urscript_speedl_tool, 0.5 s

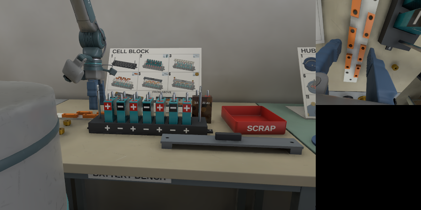R -240 222 863, -1 99 -12, -14 -12 -98, 66. Base. Camera 1079, 0 25 97, 100 1 0

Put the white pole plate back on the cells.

speedl(in_tool([-0.003, -0.002, 0.018, -0.01, 0.01, -0.04]), a=5)
rq_move(67)
set_base([0.000, 0.000, 0.000])
